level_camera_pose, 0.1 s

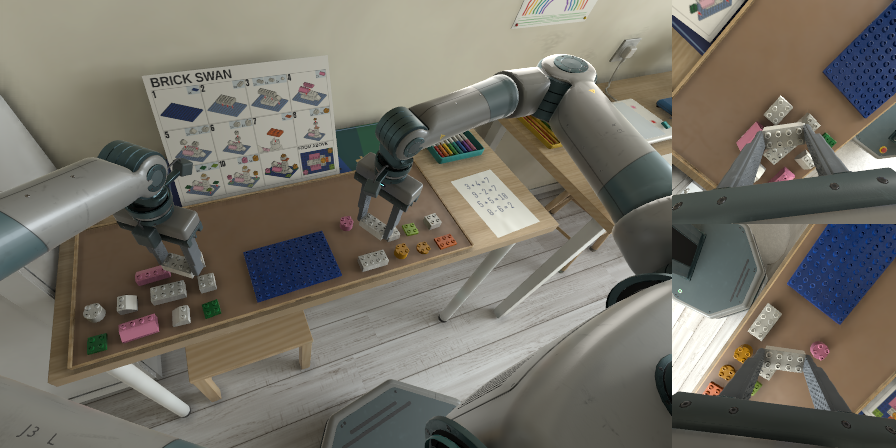R 143 639 485, -1 100 0, -76 0 65, 62. L -261 637 362, -1 100 0, 96 1 -26, 62. Camera 713, 7 80 60, 100 -8 0
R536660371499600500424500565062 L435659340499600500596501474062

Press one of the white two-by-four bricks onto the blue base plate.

R538660372500600500453500588052 L453659344500600500585501447052
